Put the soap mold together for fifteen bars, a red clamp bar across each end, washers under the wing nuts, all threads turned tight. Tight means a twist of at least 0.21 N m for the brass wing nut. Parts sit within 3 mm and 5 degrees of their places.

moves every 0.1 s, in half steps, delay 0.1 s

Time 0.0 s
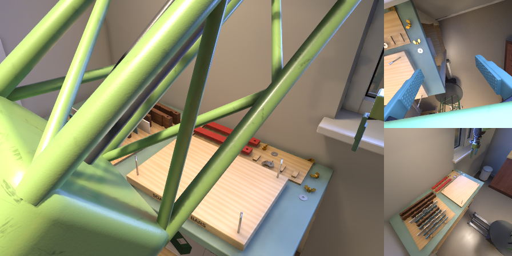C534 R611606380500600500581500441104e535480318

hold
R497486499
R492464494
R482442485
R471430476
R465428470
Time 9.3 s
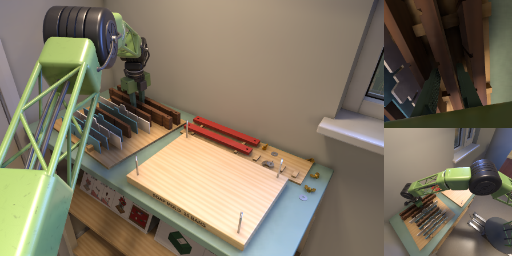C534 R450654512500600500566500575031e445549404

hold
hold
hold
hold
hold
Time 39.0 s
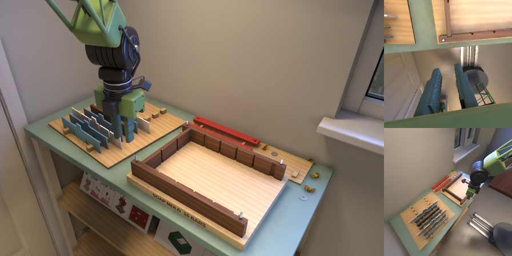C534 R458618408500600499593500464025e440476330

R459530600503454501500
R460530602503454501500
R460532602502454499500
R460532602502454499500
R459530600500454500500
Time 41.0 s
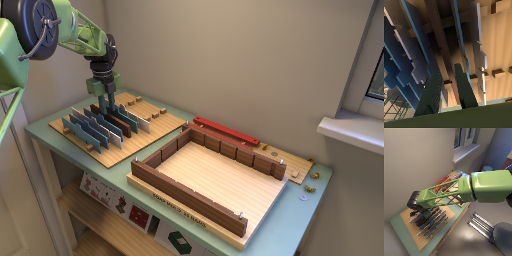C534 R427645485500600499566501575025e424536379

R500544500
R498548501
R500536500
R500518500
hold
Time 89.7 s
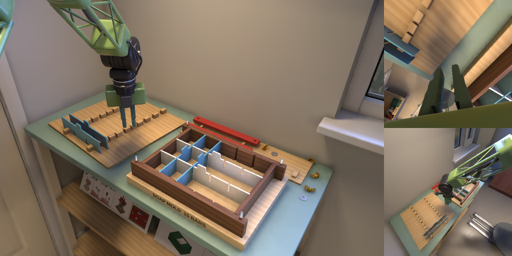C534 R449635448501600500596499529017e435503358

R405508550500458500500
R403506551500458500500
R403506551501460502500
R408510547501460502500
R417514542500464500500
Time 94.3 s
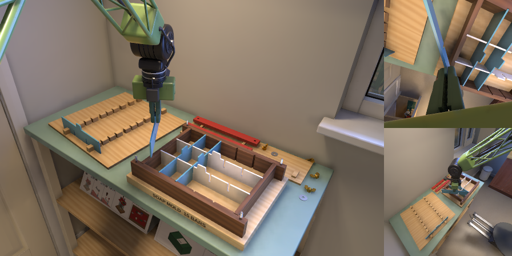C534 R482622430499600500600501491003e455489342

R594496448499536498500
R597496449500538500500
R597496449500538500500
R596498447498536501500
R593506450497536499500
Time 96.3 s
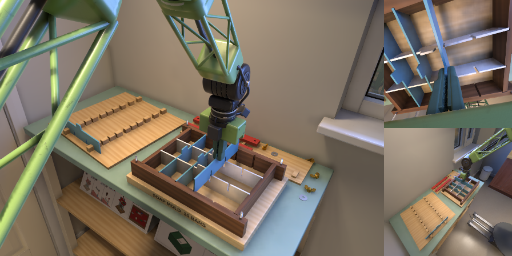C534 R522638408500600500581500441003e482495336

R500546500
R500532500
R500520500
hold
hold
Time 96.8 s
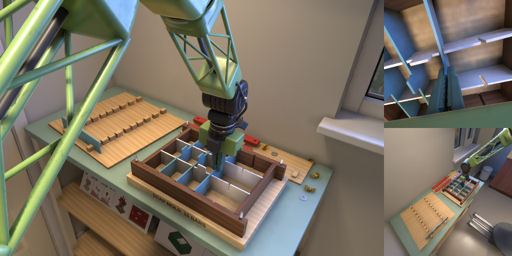C534 R522646409500600500581500441003e483499339

hold
R500502500500500500511
hold
hold
hold
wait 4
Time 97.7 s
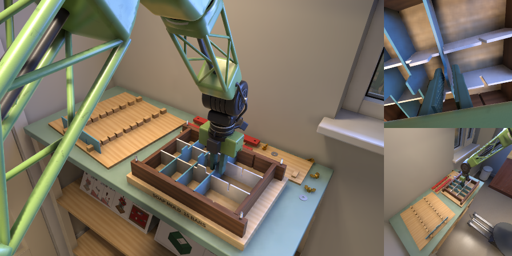C534 R522646408500600500581500441017e483499339

R500486500
R500462500
R492446503500498500500
R482450508500492500500
R457466523500484500500
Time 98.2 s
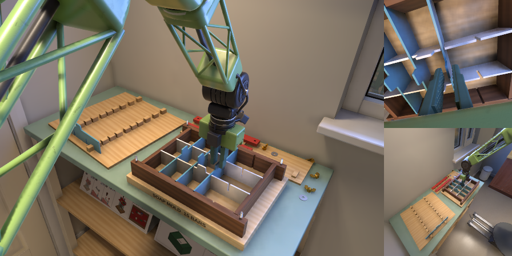C534 R521638409500600500582500442017e480494336

R427482535500474500500
R407496543500466500500
R399500546500462500500
R398502549500462500500
R396502549500462500500
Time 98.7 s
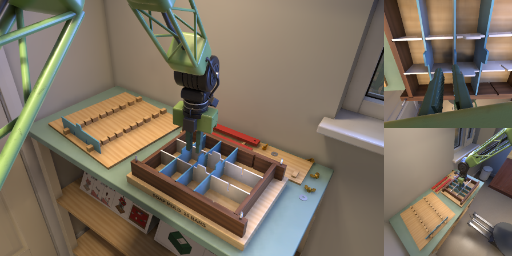C534 R500635419500600500594500467017e466493342

R396504549500462500500
R397504547500462500500
R397504547501462502500
R397502547501462502500
R398502549500462500500
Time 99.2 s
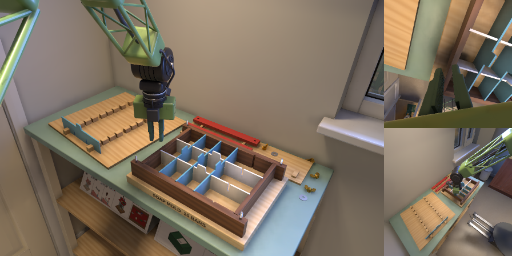C534 R472635432500600500600500502017e449496349

R396502549500462500500
R397502547501462502500
R397502547501462502500
R397504547500462500500
R396504549500462500500
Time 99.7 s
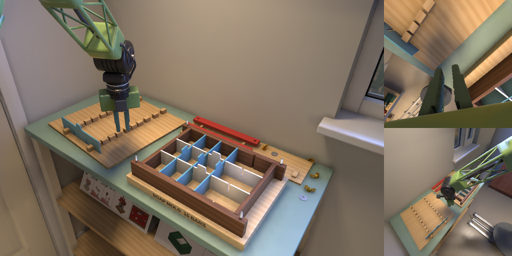C534 R444636444500600499593500537017e432501357

R398502549501462502500
R398504549501462502500
R399506546500464500500
R401506545500464500500
R420512537503470501500
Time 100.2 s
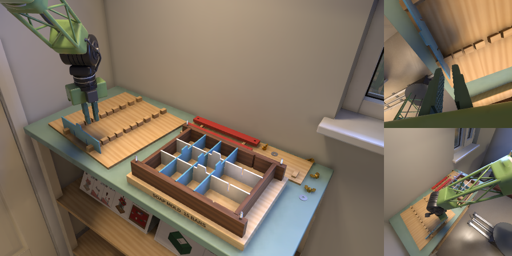C534 R417637457500600499575501567017e416509364

R447520526503482501500
R475520513500490500500
R491512505500496500500
hold
hold
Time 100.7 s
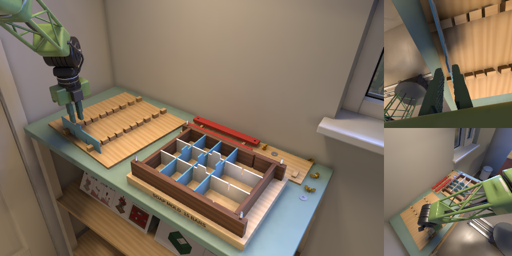C534 R407641462500600499565500576017e411513366

hold
R502526499
R501548497503502501500
R500554500
R500538500
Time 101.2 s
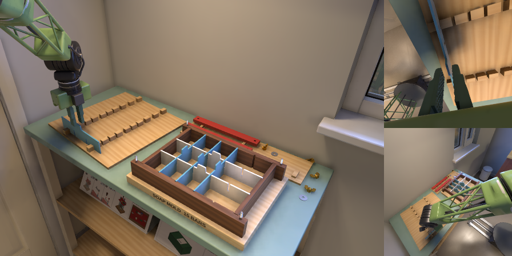C534 R407647462500600501566500575017e412516368

R500520500
hold
hold
R500500500500500500483
hold
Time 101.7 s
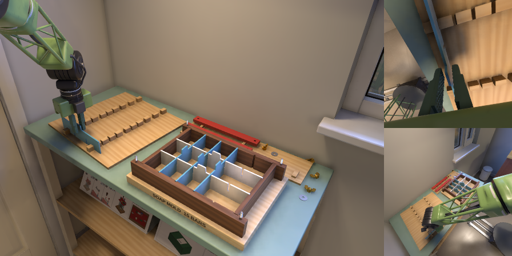C534 R407651462499600501566500575017e412518369

hold
hold
hold
hold
hold
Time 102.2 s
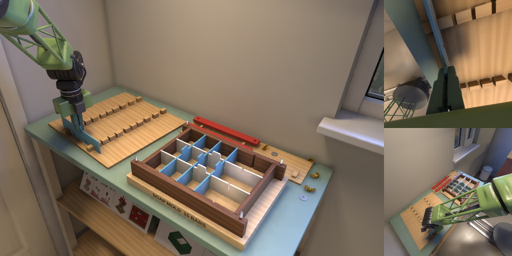C534 R407651462499600501566500575003e412518369

hold
R500474500
R502444499
R513416494500504500500
R527408487500508500500
R553416476500516500500
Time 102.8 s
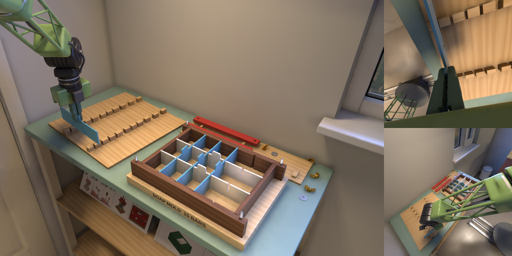C534 R410636461500600501568500573003e413509363

R574434463498524501500
R589460456498530501500
R596474453499532498500
R600484452499534498500
R599492450498534501500
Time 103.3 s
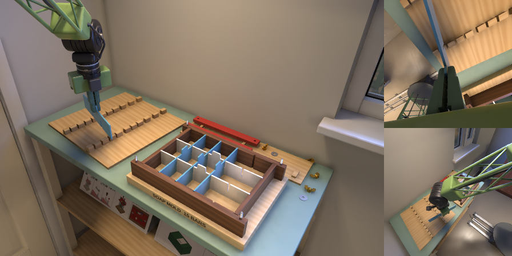C534 R433624449500600501585500552003e427496353

R599496450498534501500
R600494452500534500500
R600494452499532498500
R599494450499532498500
R597496451500534500500
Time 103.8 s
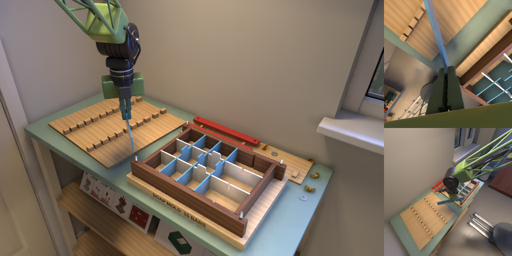C534 R460623436500600501597500524003e442490345

R599496450500534500500
R602496451500532500500
R600494452500532500500
R600494452498534501500
R599496450497534499500
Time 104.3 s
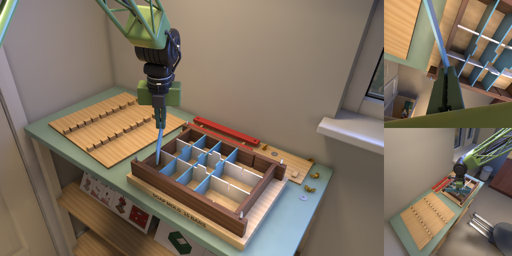C534 R487622423499600501600501493003e458486338

R599496450499534498500
R599494450500534500500
R600496452500532500500
R600496452499532498500
R599498450499534498500
